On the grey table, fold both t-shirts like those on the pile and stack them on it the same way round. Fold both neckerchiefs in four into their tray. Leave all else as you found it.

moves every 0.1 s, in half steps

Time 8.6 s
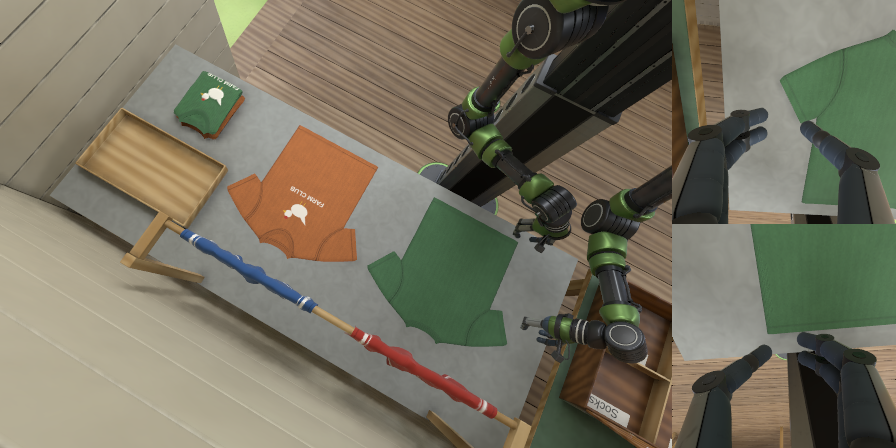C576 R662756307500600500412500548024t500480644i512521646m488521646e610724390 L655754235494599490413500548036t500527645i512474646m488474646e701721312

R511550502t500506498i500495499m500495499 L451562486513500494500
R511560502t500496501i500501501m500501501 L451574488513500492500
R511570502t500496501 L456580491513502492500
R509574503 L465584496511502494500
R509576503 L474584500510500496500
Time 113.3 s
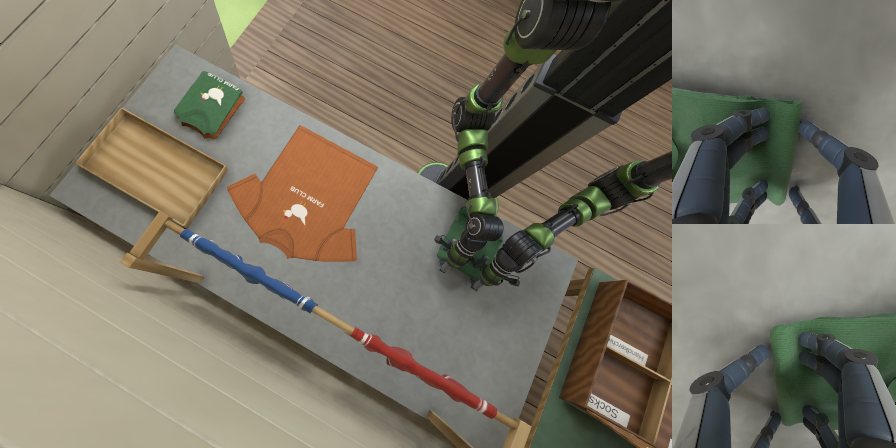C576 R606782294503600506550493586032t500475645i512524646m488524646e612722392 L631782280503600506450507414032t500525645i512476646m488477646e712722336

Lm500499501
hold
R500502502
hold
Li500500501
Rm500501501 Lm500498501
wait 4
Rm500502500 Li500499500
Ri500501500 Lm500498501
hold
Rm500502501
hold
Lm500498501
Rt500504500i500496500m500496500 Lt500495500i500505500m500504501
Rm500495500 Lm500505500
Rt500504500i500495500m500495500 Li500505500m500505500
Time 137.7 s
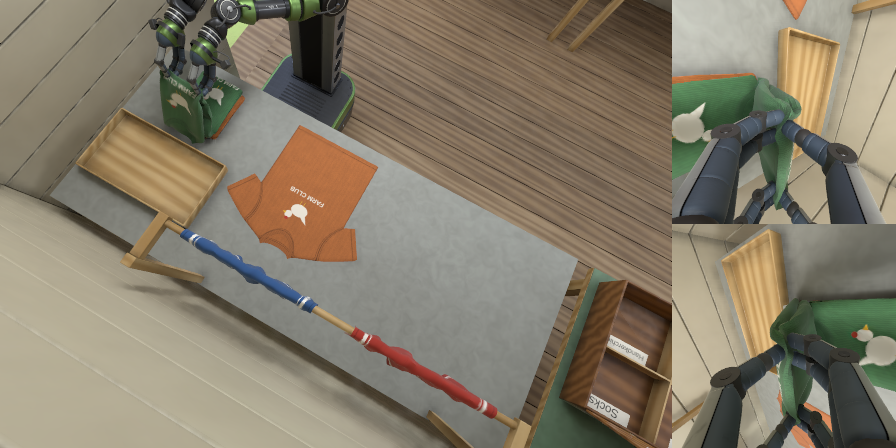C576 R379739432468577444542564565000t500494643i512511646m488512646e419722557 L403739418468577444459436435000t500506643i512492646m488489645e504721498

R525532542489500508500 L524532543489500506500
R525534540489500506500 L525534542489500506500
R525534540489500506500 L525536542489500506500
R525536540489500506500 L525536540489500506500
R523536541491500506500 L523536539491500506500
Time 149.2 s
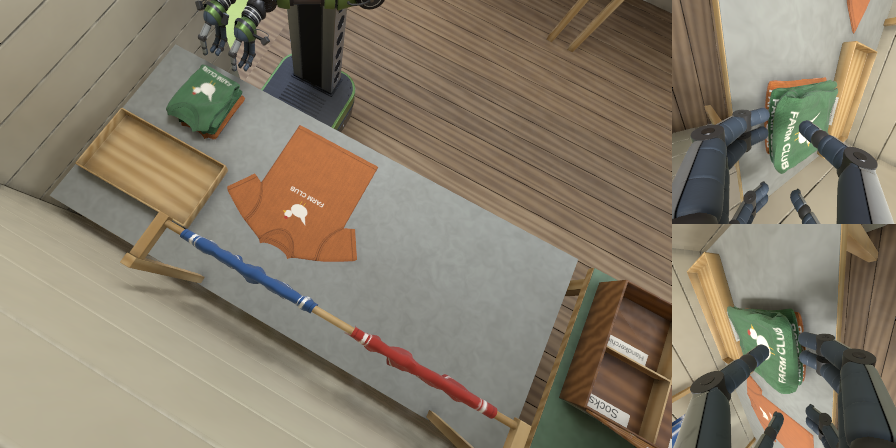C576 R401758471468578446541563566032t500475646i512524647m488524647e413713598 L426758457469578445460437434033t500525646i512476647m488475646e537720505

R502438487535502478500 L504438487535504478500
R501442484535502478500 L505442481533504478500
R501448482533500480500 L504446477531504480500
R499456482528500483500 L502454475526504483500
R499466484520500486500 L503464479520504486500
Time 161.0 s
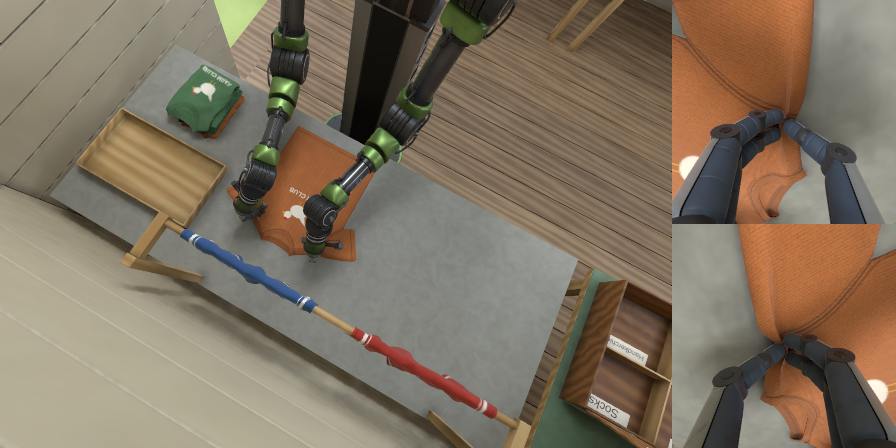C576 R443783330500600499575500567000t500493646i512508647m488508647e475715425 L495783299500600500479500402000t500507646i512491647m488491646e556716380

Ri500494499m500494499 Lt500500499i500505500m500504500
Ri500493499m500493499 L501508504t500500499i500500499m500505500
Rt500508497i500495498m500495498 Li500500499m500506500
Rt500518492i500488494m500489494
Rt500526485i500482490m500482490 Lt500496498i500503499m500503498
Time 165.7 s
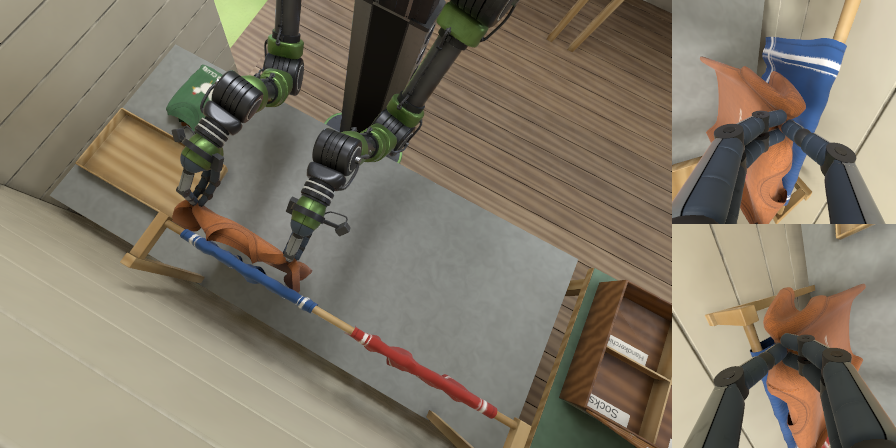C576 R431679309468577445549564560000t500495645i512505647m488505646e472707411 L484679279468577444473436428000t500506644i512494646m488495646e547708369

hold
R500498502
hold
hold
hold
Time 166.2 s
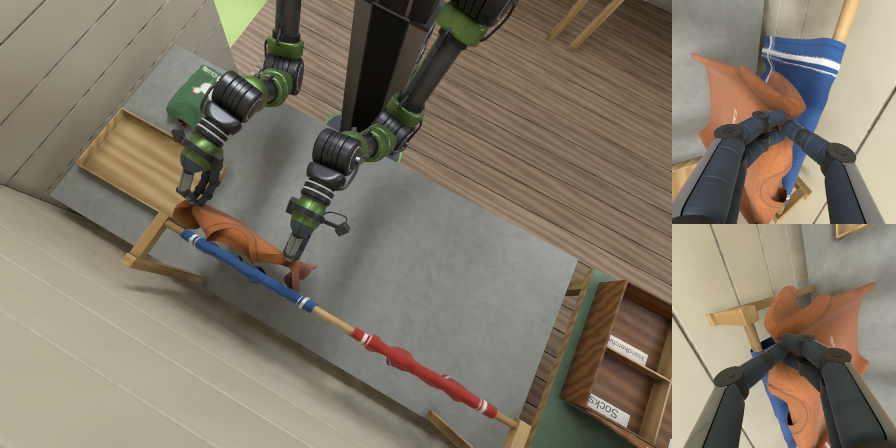C576 R431679309468577445549564560000t500495645i512505647m488505646e472707411 L484679279468577444473436428000t500506644i512494646m488495646e547708369

hold
hold
hold
hold
hold
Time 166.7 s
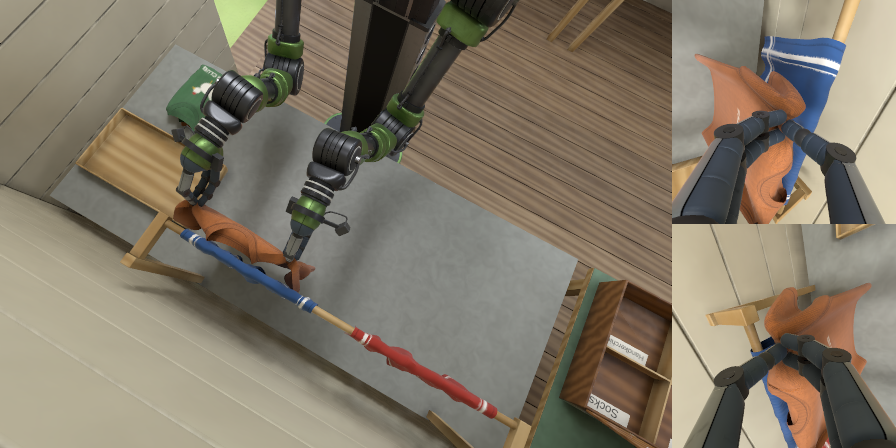C576 R431679309468577445549564560000t500495645i512505647m488505646e472707411 L484679279468577444473436428000t500506644i512494646m488495646e547708369

hold
hold
hold
hold
hold
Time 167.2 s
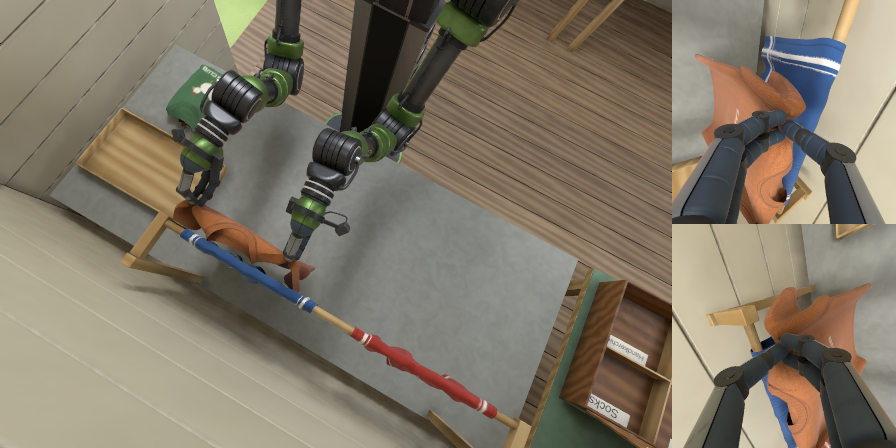C576 R431679309468577445549564560000t500495645i512505647m488505646e472707411 L484679279468577444473436428000t500506644i512494646m488495646e547708369

hold
hold
hold
hold
hold
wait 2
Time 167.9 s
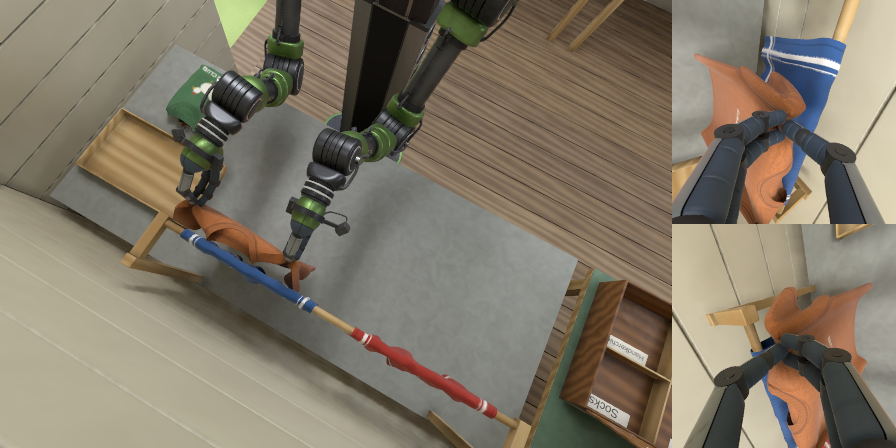C576 R431679309468577445549564560000t500495645i512505647m488505646e472707411 L484679279468577444473436428000t500506644i512494646m488495646e547708369

hold
R501510504 L502510502498502500500
R499522504498498502500 L502522502
R499538508 L505540503496504501500
R502550512497496505500 L505550507496504501500
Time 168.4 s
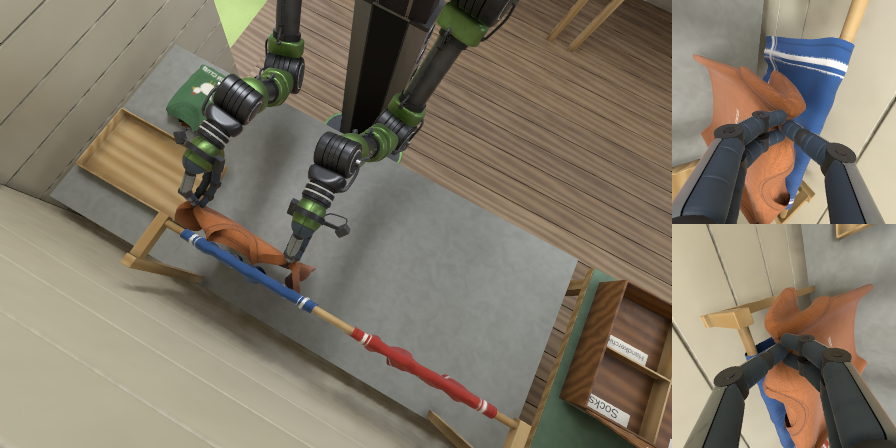C576 R431682309467576444548564560000t500495645i512505647m488505646e473708413 L484682279467576444472436429000t500506644i512494646m488495646e548709370

R508554525 L514556520494504501500
R519558537496496503500 L522558533
R527554552496498503500 L531556552496502501500
R535554563 L537554563496502499500
R538552567498498502500 L540552566
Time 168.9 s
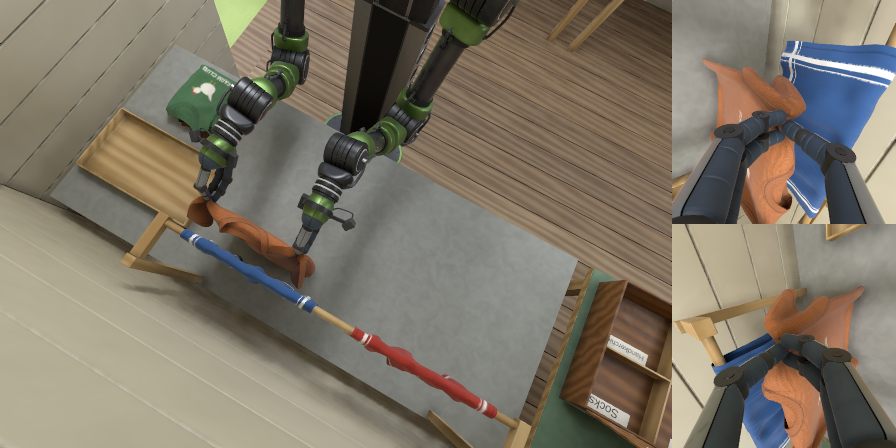C576 R435693317467574442546566559000t500495645i512505647m488505646e476715426 L488693286466574442471433431000t500506644i512494646m488495646e557716380

R538554567 L540554566498502498500
R535556563500498502500 L537556563498502500500
R534558559 L534558559
R534558559500498502500 L534558557498502500500
R534558557 L534558557
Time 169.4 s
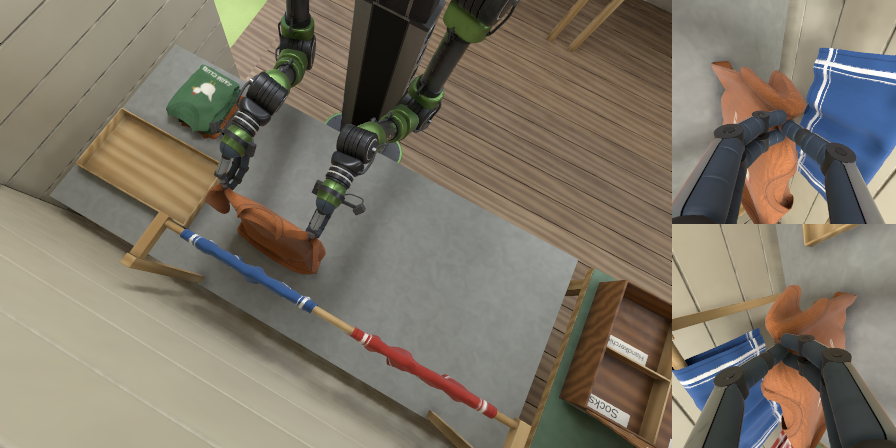C576 R442704329467574442544567560000t500495645i512505647m488505646e480720442 L495704297466574442470432433000t500506644i512494646m488495646e568721394

R534558559498500502500 L534556557
R532558557498500502500 L534558559
R532558557 L534558557498502500500
R532558557 L532560557
R532558557500498502500 L534558557
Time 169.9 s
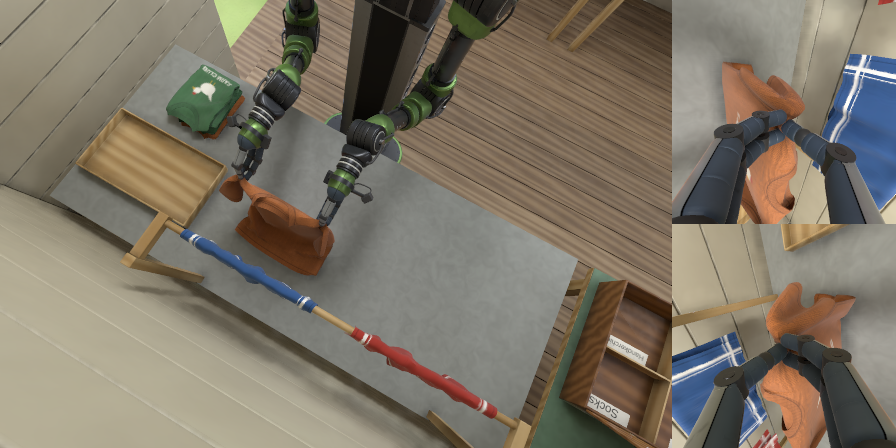C576 R448716339466573441543568559000t500495645i512505647m488505646e484722459 L501716308465573441470432433000t500506644i512494646m488495646e581722407

R534558557 L532558557
R534558557 L534558557498502498500
R534558557500498502500 L534558557
R532558559 L534558557
R532558559498498502500 L534558557
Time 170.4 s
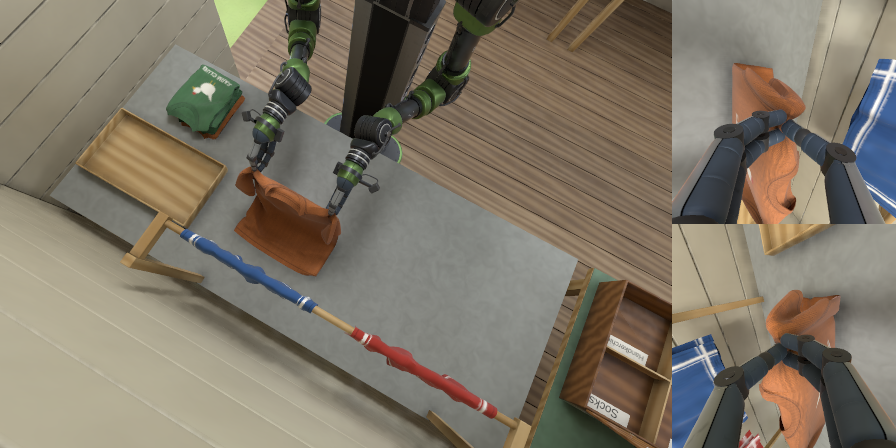C576 R454727350466573441542568560000t500495645i512505647m488505646e485721475 L508727319465573441469431434000t500506644i512494646m488495646e593721419

R532558557 L532558557498502498500
R534558557498498502500 L532558559
R534558557500498502500 L534558559
R534558557500498502500 L534558557498502500500
R531554553 L531554553498502500500
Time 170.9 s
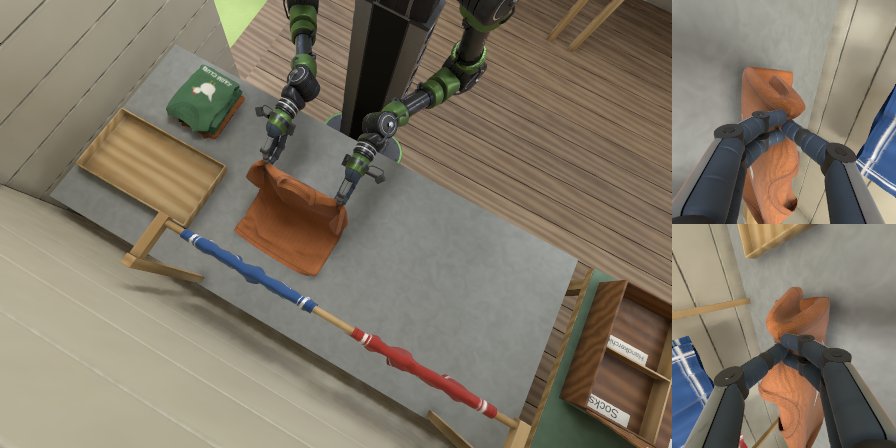C576 R460738361465572440540569560000t500495645i512505647m488505646e483718489 L514738329465572440468431436000t500506644i512494646m488495646e605716427

R529550550500498502500 L529550550
R524542543 L523542541
R518532533 L518532533
R512520520 L512520520
hold
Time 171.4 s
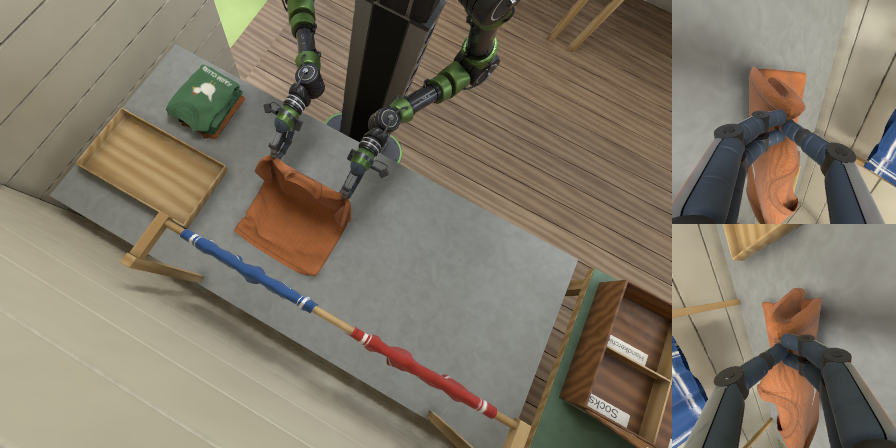C576 R464745368465572440539570560000t500495645i512505647m488505646e479715497 L518745336464572440467430436000t500506644i512494646m488495646e614713430

L503504504500500498500
hold
hold
hold
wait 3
R500500500 L502502500
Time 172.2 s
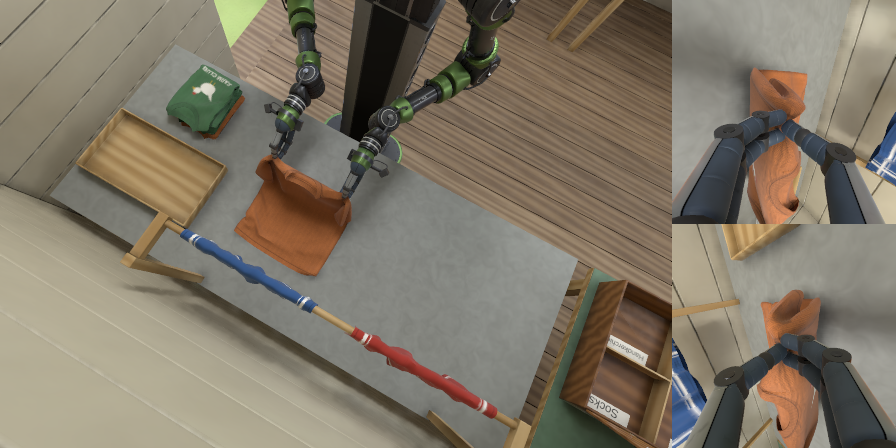C576 R464745368465572440539569561000t500495645i512505647m488505646e479715497 L518745336465572440467431436000t500506644i512494646m488495646e614712430

hold
hold
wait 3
R503506508 L503504508
R508512513 L506510513
R514522524 L512520524498502500500
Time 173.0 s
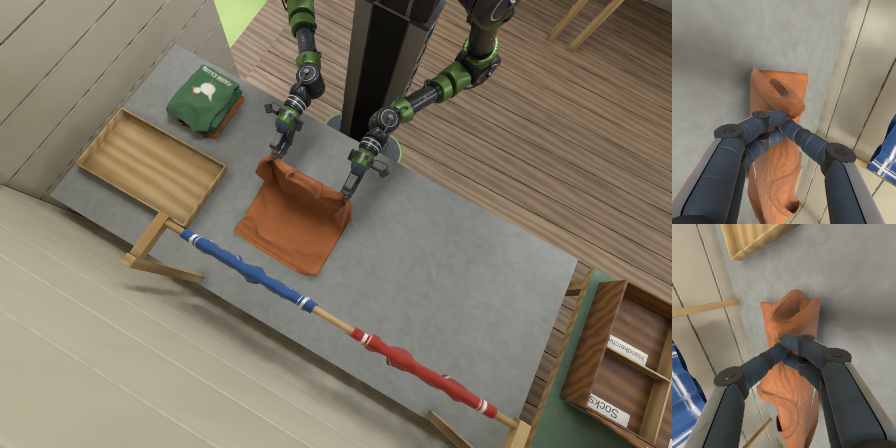C576 R465746368465572440539569560000t500495645i512505647m488505646e479715498 L518746337465572440467431436000t500506644i512494646m488495646e615712430

R518528531500498502500 L518528531
R523536539 L521534539
R525540542 L524540545500502498500
R528544546 L526544548
R528544546500498502500 L526546548
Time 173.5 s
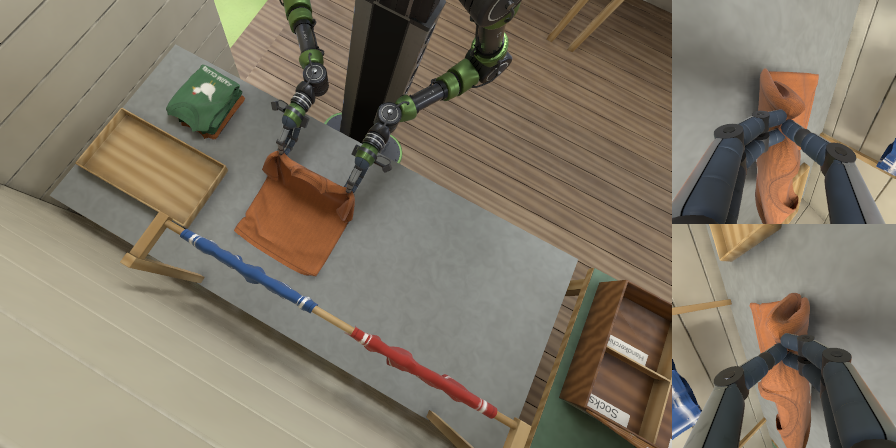C576 R469753375465572440538570561000t500495645i512505647m488505646e473712502 L522753344465572440466430437000t500506644i512494646m488495646e622709430

R528546548 L526546548
R528548548 L526546548500502498500
R528548548 L526546548
R528548548502498502500 L526546548
R526546548 L528546548
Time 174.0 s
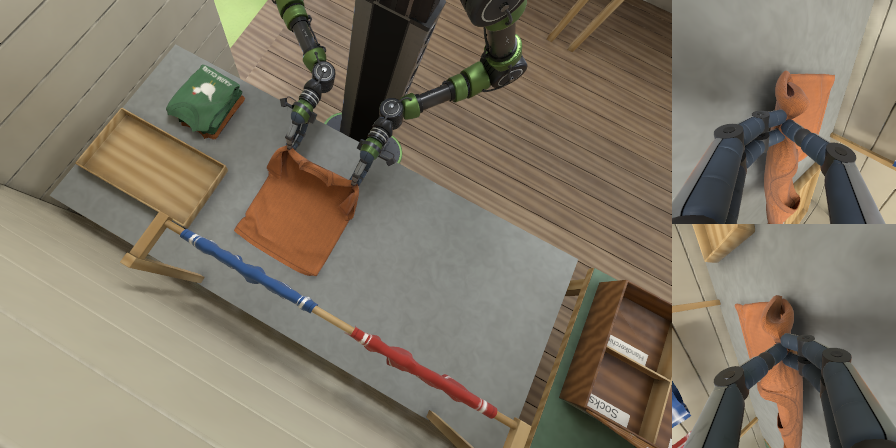C576 R474762384465571439537570561000t500495645i512505647m488505646e463710503 L527762353465572440465430437000t500506644i512494646m488495646e631706423

R528546546 L528546548
R526548546502500500500 L528546548502502498500
R526548546504500499500 L528546546
R526548546 L526548546504500497500
R526546546504500497500 L526548546
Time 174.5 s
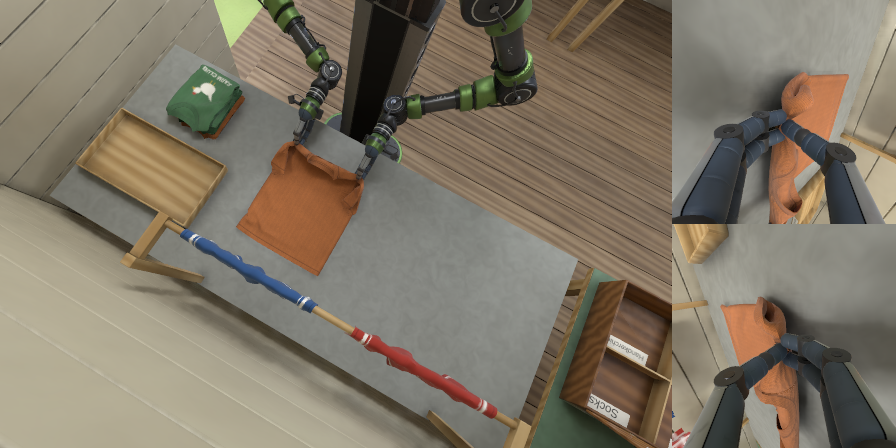C576 R479771393465572440536569563000t500495645i512505647m488504646e452709497 L533771362465573441464431437000t500506644i512494646m488495646e636704405

R526544544504500497500 L525544542504500497500
R521540541 L523540539
R518534533 L520534533
R515526526 L515526526502500498500
R509516517502500500500 L511516518
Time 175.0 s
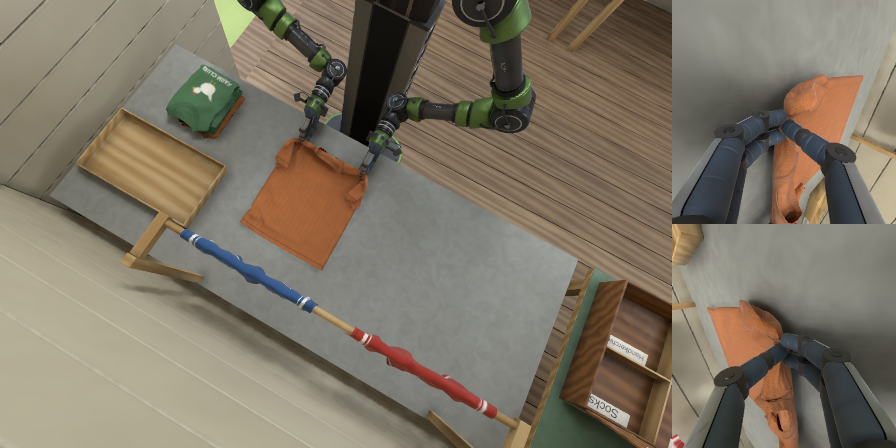C576 R483778400466573441537568563000t500495645i512505647m488504646e445710487 L537778370465574442463432436000t500506644i512494646m488495646e630704385

hold
R503502506
hold
hold
L500500500
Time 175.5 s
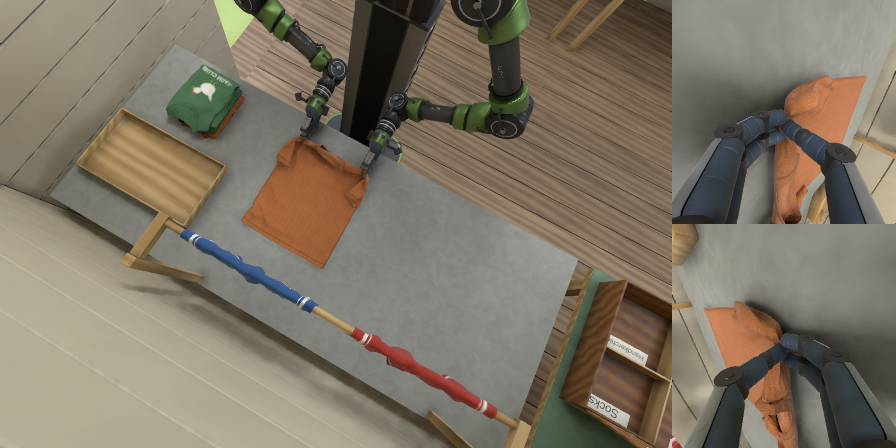C576 R484779402466574442537567564000t500495645i512505647m488504646e444710486 L537779371466574442463433436000t500506644i512494646m488495646e629705382

hold
hold
hold
hold
R500498502502500500500t500522487i500483491m500483491 L500498502502500498500t500480488i500515492m500516492
R502496502504500497500t500508494i500495496m500496496 L501496504t500493495i500504497m500504497
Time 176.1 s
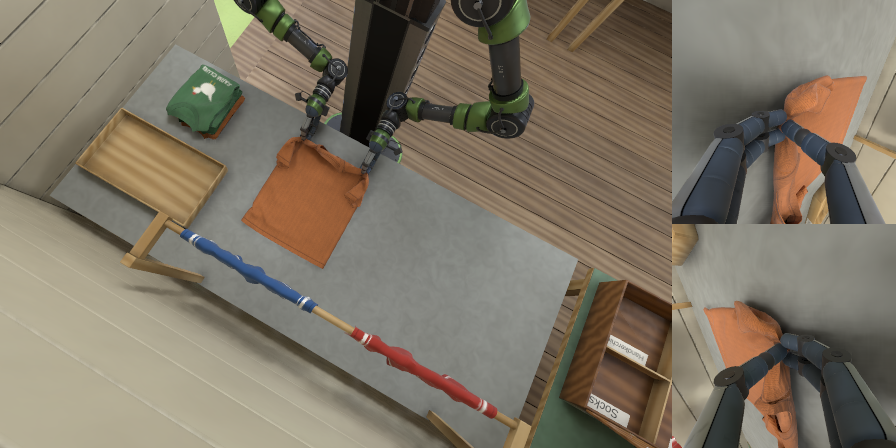C576 R484779402466574442537567564000t500495645i512505647m488505646e444710486 L537779371466575443462433436000t500506644i512494646m488495646e629705382

R503494504506500497500t500489499i500511499m500512499 L501494504504498497500t500511500i500489500m500489500
R503494504506500497500t500483500i500517500m500514500 L501494504506498497500t500518501i500483501m500482501
Rt500480502i500518501m500519501 Lt500520502i500482501m500481501
Rt500488501i500511501m500512501 Lt500511501i500490501m500489501
Rt500495500i500504500m500506500 Lt500503500m500496500
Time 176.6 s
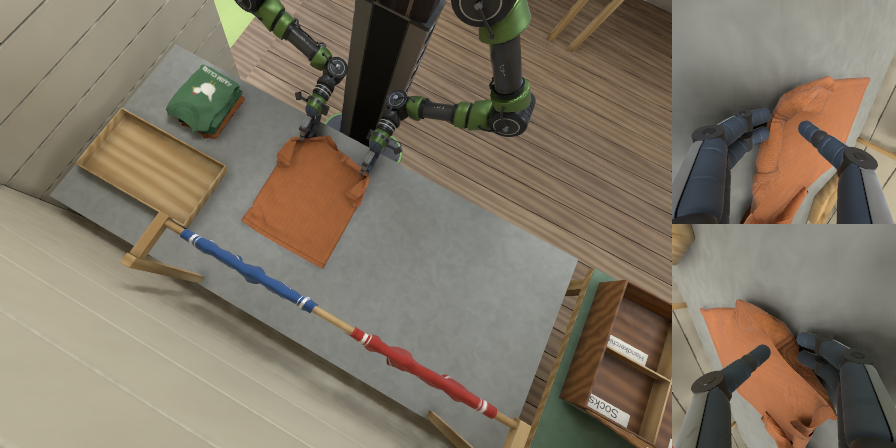C576 R485779402468576444538565566031t500476645i512523647m488523646e444710487 L538779371468576444462436434031t500525645i512477646m488476647e630704383

Rm500501500
Rt500501500 Lt500499500m500501500
hold
hold
hold
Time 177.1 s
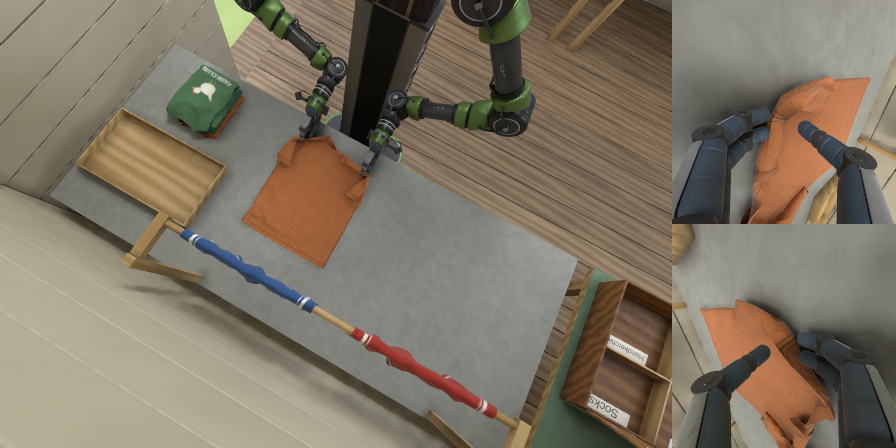C576 R485779402468576444538565566030t500476645i512523646m488523646e444710487 L538779371468577444462436434030t500524645i512477647m488477647e630704383

hold
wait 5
R500490498506500497500 L500492500503500495500
R499482496511500492500 L498482498509500492500
R497468492518502489500 L495470495518500489500
R496462489526500485500 L491462493526500485500
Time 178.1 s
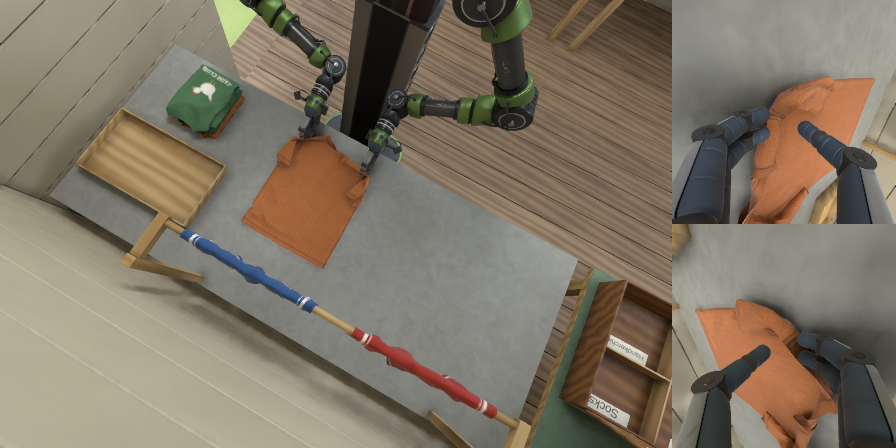C576 R484776401470581449541559570030t500476645i512523646m488523646e445709490 L537776371471581449459441430030t500524645i512477647m488477647e633703388

R495460483531500480500 L484460489531500482500
R494464475535500478500 L477464486535500480500
R492474465537500478500 L468474479537500479500i500501500
R490484455536500476500 L457484473537502479500
R489494445538500475500 L450492466537502479500
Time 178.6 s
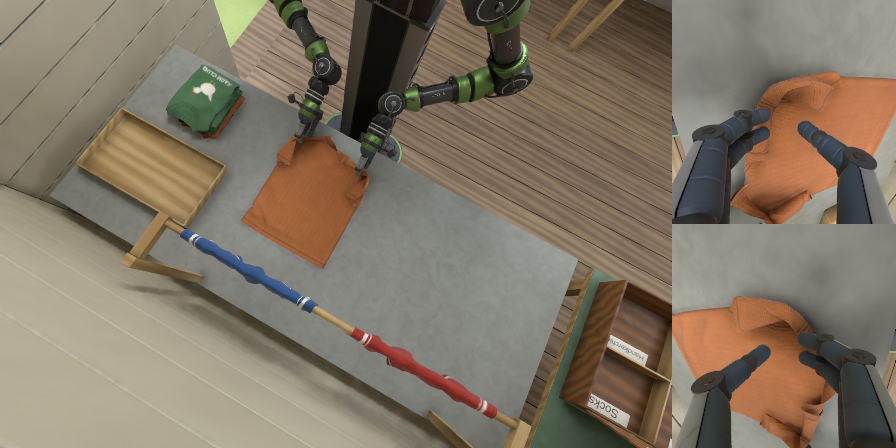C576 R483771397482594471548534581030t500476645i512523646m488523646e460710502 L533772368484594470453466419030t500524645i512477647m488477647e633705416

R486500442536500476500 L445498463537502479500
R487506445537500478500 L450504466537500479500
R490514455533500480500 L459512473535500482500
R492530467530502483500 L473530482532498484500
R496544478524502486500 L482546489526496487500
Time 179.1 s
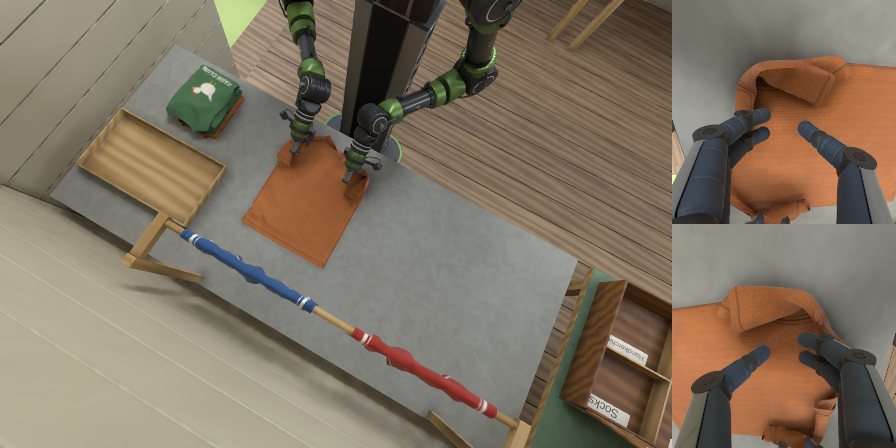C576 R482774388496600493552508585030t500476645i512523646m488523646e478717493 L525774363496600492451491413030t500524645i512477646m488477647e613715423

R498552488516504489500 L491552493518496489500
R501548494513504492500 L495548497513496492500
R500534498 L498534498
hold
hold
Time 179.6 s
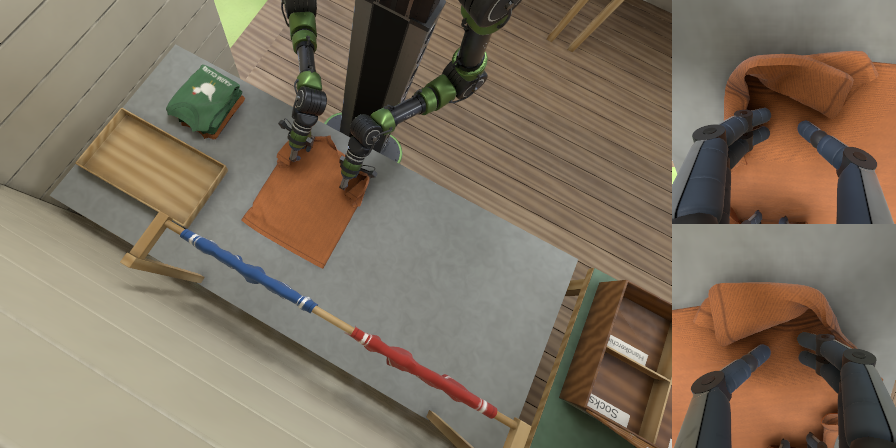C576 R482782387500600500553499585030t500476645i512523646m488523646e481719487 L524782362500600499453500412030t500524645i512477646m488477647e606717422

hold
hold
R497500505500504500500 L506500499500496500500
R491500510500506500500 L511500496500494500500
R482500515500512500500 L521500492500488500500
R475500520500516500500 L528500487500484500500
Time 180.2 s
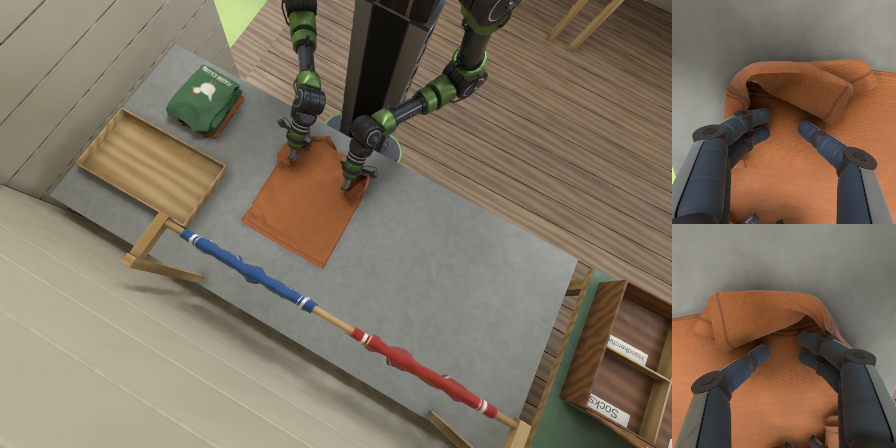C576 R480782388501600501556499583030t500476645i512523646m488523646e481719487 L525782362500600500456500410030t500524645i512477646m488477647e606717422

R468500524498522500500 L536500484500478500500
R464500526498524500500 L539500481500476500500
R462500527498526500500 L543500480500474500500
R462500529500528502500 L543498480500472500500
R462500529500528502500 L545498480500472500500
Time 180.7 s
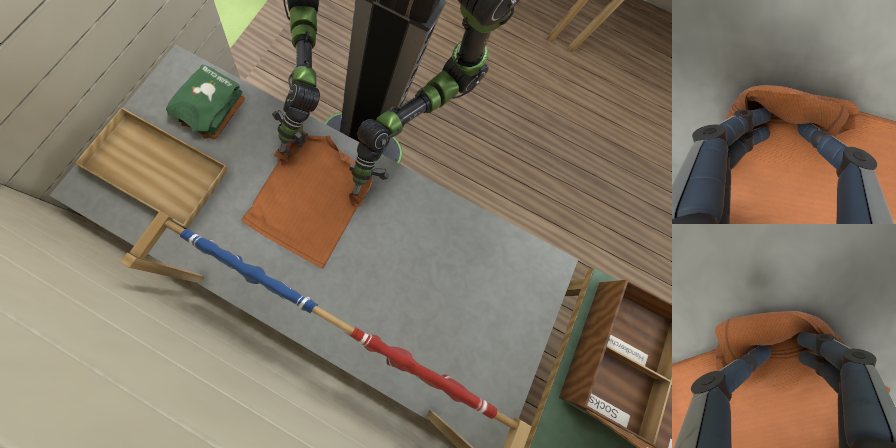C576 R473782393501600500569500572030t500476645i512523646m488523646e483718491 L533782358500600500471500404030t500524645i512477646m488477647e606716426

R462500529500528502500 L545500480500470500500
R462500529500530500500 L546500482500470500500
R463500531500530500500 L546500482500470500500
R463500531500532500500 L546500482500468500500
R465500530500532500500 L546500482500468500500
